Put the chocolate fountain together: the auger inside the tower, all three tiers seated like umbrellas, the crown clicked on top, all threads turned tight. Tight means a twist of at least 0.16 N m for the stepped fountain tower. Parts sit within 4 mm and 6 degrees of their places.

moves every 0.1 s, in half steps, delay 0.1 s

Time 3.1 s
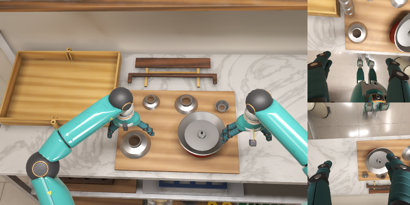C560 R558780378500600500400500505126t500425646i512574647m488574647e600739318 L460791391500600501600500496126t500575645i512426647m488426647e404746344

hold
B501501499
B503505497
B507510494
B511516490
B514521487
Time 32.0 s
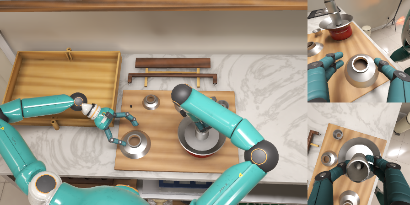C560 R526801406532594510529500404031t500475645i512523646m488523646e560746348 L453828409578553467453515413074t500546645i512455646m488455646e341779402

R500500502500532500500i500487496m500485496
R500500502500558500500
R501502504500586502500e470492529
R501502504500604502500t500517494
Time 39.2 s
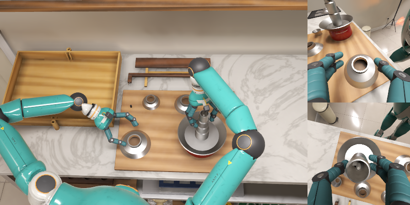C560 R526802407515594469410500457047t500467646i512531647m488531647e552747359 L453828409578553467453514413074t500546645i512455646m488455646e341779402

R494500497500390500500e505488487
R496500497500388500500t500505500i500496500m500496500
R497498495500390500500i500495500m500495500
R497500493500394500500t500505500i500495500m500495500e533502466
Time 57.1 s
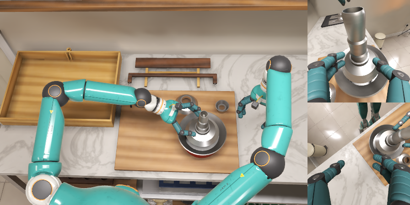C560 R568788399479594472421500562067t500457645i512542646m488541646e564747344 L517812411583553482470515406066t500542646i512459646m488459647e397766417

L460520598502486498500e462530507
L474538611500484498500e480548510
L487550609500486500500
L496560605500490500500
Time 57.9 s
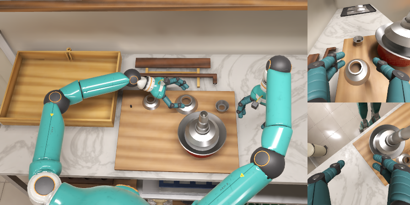C560 R568788399479594472421500562067t500457645i512542646m488541646e564748344 L508828451585553495484516402066t500542646i512459646m488459647e394788421

L501506506502498500500
hold
hold
L500506500
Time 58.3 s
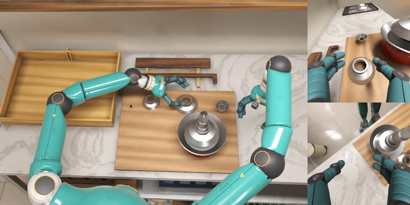C560 R568788399479594472421500562067t500457645i512542646m488541646e564748344 L509829453585553496485516402066t500542646i512459646m488459647e394789421

L500516500498500500500
L506532499e510514500
L513542498t500496500i500504500m500504500e516520499
L515540499t500488500i500512500m500512500
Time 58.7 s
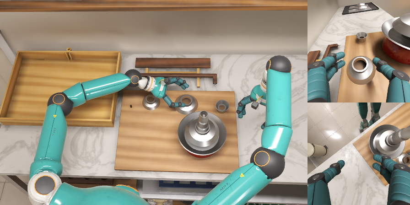C560 R568788399479594472421500562067t500457645i512542646m488541646e564748344 L509834453585553495485515402066t500542646i512459646m488459647e396792421

L512532500t500495500i500503500m500503500
L508522500t500491498i500507499m500507499
L504510501t500496500i500503500m500504500
L502504498t500496500i500505500m500505500
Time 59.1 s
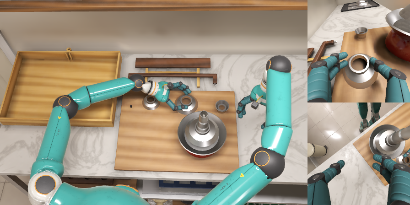C560 R568788399479594472421500562067t500457645i512542646m488541646e564748344 L512840453585553495485516402049t500533645i512467646m488467646e398796420

Lt500494499i500504500m500504499
Lt500484496i500511498m500512497
Lt500479493i500514496m500517496
Lt500484495i500509498m500515497
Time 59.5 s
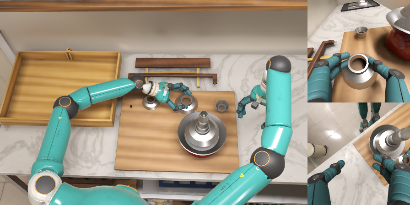C560 R568788399479594472421500562067t500457645i512542646m488541646e564748344 L512840453585553496485516402039t500528645i512475645m488468646e398796420

Lt500488497
Lt500495500i500497502m500512499
L500492500t500497500i500494502m500510499
L500482500t500498500i500494502m500508499
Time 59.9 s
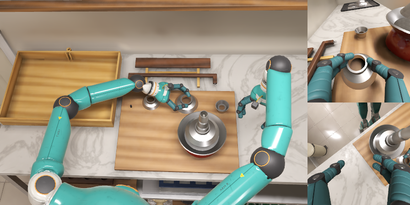C560 R568788399479594472421500562067t500457645i512542646m488541646e564748344 L512840453585553496485516402037t500528645i512480645m488467647e398795421

L500462500t500498500i500495501m500507499
L500442498t500498500i500496501m500506499
L501414494t500498499
L500392488t500498499i500497500m500505499e491422496
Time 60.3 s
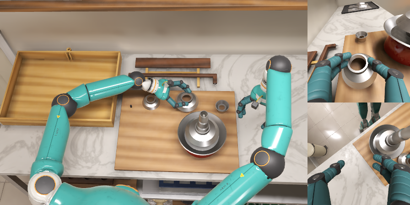C560 R568788399479594472421500562067t500457645i512542646m488541646e564748344 L512830452585553496485516402041t500529646i512474646m488468647e397788421

L500384478498500502500t500498499i500498500m500504499
L502382470
L502388460m500505499
L503388452500502500500t500495499i500502500m500507499
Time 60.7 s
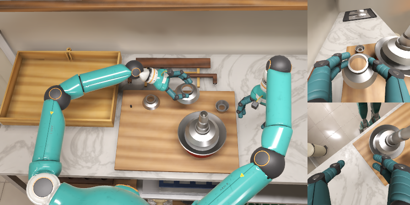C560 R568788399479594472421500562067t500457645i512542646m488541646e564747344 L512805447585553495485514402043t500530645i512472646m488468647e395771419

L505394442500506500500t500494499i500503500e496428481
L509402434500508500500m500507499
L513416423500512500500i500501500m500506499
L519430412500516500500t500496499i500499500m500505499
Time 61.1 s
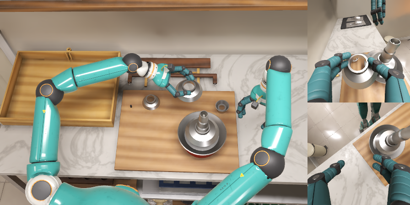C560 R568788399479594472421500562067t500457645i512542646m488541646e564748344 L514783434584553492481515403041t500529645i512474646m488468647e395757415

L525464403500516502500t500497499i500498500
L527488403498516500500t500498499m500504499e517474487
L520504427498510500500i500498500e516486493
L513508454500506500500t500498500i500499500e507492495
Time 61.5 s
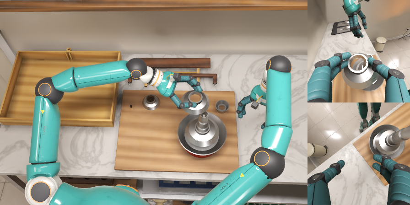C560 R568788399479594472421500562067t500457645i512542646m488541646e564747344 L519776413583553482470514406042t500530645i512473646m488468647e398752412

L506506479t500494499i500502500m500507499e504498499
Lt500492499i500504500m500509499
Li500504499
Lt500494499i500501500m500507499
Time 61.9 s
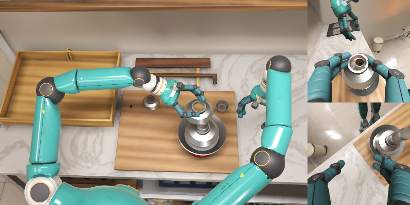C560 R568788399479594472421500562067t500457645i512542646m488541646e564747344 L520777409582553481469514406040t500529645i512475646m488468647e399751412

L502500500t500497499i500498500m500506499
L513502496t500498499m500505499
L522510492i500497500
L524530490t500498499
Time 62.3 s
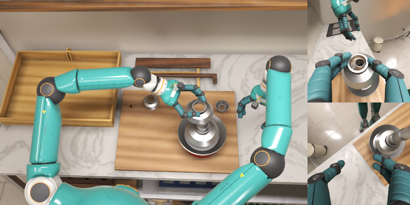C560 R568788399479594472421500562067t500457645i512542646m488541646e564747344 L522778408582553481469514406042t500530645i512474646m488468647e401752412

L520552494502498502500t500498500
L511570496t500496499i500501500m500506499
L502576498500500500500t500493499i500503500m500508499
L498568502t500492499e502526511
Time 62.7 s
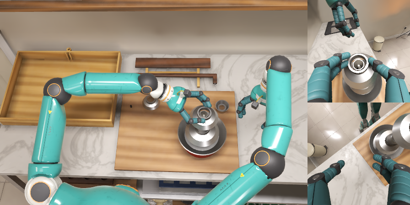C560 R568788399479594472421500562067t500457645i512542646m488541646e564747344 L526787407582554482469515406043t500530645i512472646m488469647e404754413

L498554502t500493499
L500546498t500496499i500499500m500507499
L500542500t500497499m500506499
L500532500i500498500m500505499
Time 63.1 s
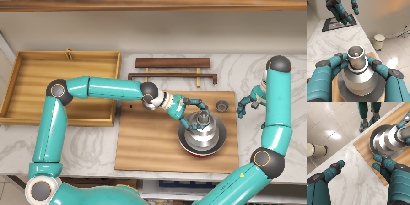C560 R568788399479594472421500562067t500457645i512542646m488541646e564747344 L525802407582554481469514406041t500529645i512474646m488468647e404761415

L500522500t500498499m500504499
hold
L500504500t500496500i500502500m500505500
Lt500494499i500504499m500507499
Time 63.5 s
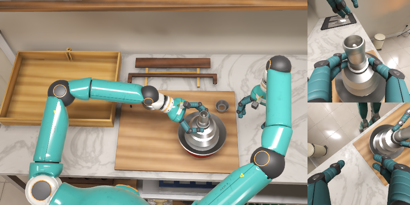C560 R568788399479594472421500562067t500457645i512542646m488541646e564747344 L525805407582554481469514406042t500530645i512472646m488468647e404762415

Lt500492499i500506499m500509499
Lt500494499i500504499m500507499
Lt500498500i500501500m500502500
L500500500t500501500i500498500m500499500
Lt500503500i500497500m500497500
Lt500504500i500496500m500496500
L493496503t500505500i500495500m500496500
L485490505t500507500i500492500m500495500
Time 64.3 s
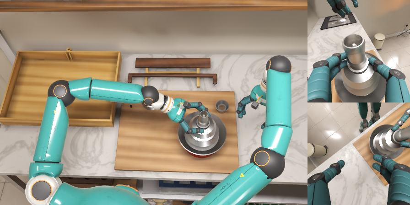C560 R568788399479594472421500562067t500457645i512542646m488541646e564748344 L525805407582554481469514406048t500533646i512469646m488465647e405762416

L474484507m500497500
L466482508
L456484516502496498500
L448492528502494498500e444488497
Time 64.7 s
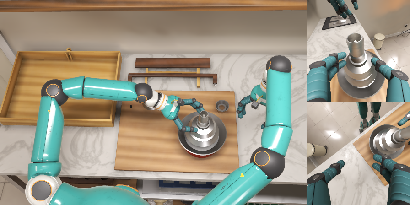C560 R568788399479594472421500562067t500457645i512542646m488541646e564747344 L519802409582554482469515406059t500539646i512463646m488462647e399761416

L432506548502492498500
L420524566502490498500
L416538575502490500500
L420546578500492500500
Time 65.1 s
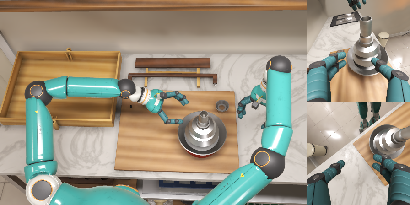C560 R568788399479594472421500562067t500457645i512542646m488541646e564748344 L501806423584553489477517404059t500539646i512462646m488462647e380765416

L423552579500492500500e437550500
L427554580500492500500
L430554578500494498500
L427560580
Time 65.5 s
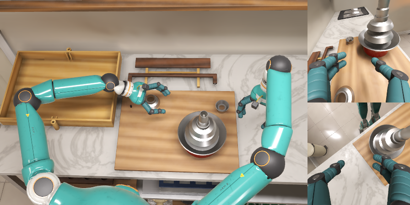C560 R568788399479594473421500562067t500457645i512542646m488541646e564747344 L487816438584553494482517403059t500539646i512462646m488462647e370773416

L432556578500498500500
L438552569500496500500e476542495
L453540552e485526495
L471524533
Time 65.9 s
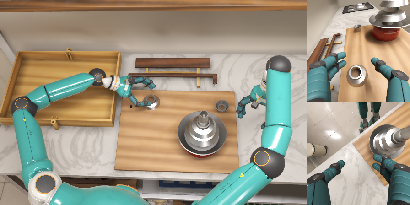C560 R568788399479594472421500562067t500457645i512542646m488541646e564748344 L471829454585553496484517403059t500539646i512462646m488462647e362787415

L489510516
hold
hold
hold
L500506500
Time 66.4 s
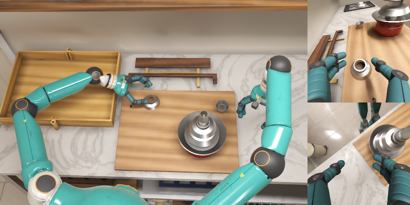C560 R568788399479594472421500562067t500457645i512542646m488541646e564747344 L470830456585553496484517403059t500539646i512462646m488462647e362788415

L500516500502500500500
L506530501
L512540500t500496500i500504501m500505500
L515540499t500488500i500512501m500512500
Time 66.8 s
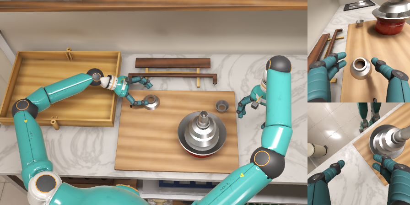C560 R568788399479594472421500562067t500457645i512542646m488541646e564747344 L471834456585553496484518403059t500539646i512462646m488462647e363792415

L512532500t500488500i500512500m500512499
L508520500t500495499i500504499m500504499
L504512499t500485496i500511497m500512497
Lt500480494i500515496m500516496
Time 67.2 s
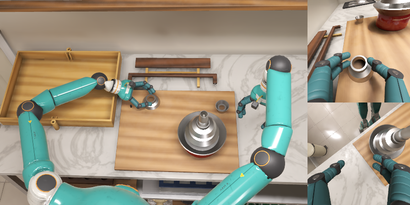C560 R568788399479594472421500562067t500457645i512542646m488541646e564747344 L473840456585553496484518403039t500529645i512473646m488472646e365795416

Lt500477492i500518495m500520495
Lt500482493i500510497
Lt500487496i500503500m500518496
Lt500493498i500495502m500515496
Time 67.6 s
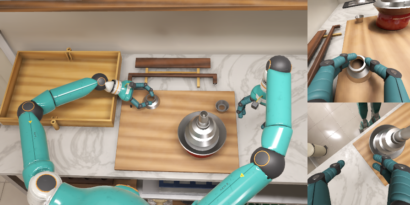C560 R568788399479594472421500562067t500457645i512542646m488541646e564747344 L473841456585553496484518403025t500522644i512489642m488470647e365795416

Lt500496499i500493503m500513497
Lt500498500i500492503m500510498
L500494500t500499500i500493502m500508498
L500484500t500499500i500495501m500507499
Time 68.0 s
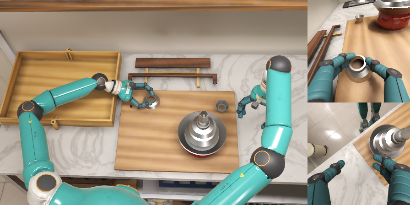C560 R568788399479594472421500562067t500457645i512542646m488541646e564747344 L473841456585553496484518403031t500525645i512482645m488471647e365795416

L502466498t500499500i500496501
L505448495e500464502
L515424485500502500500m500505499e500448500
L527404475i500499500e510440502
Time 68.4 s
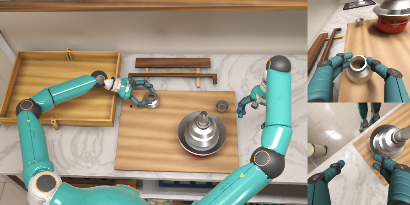C560 R568788399479594472421500562067t500457645i512542646m488541646e564748344 L474832455585553496484518403035t500527646i512477646m488472647e365788416

L537394465500504500500t500498499i500499500e516438501
L543396455m500504499e520438500
L548404450498504500500e527440499
L551406449498506500500t500495499i500501500m500506499
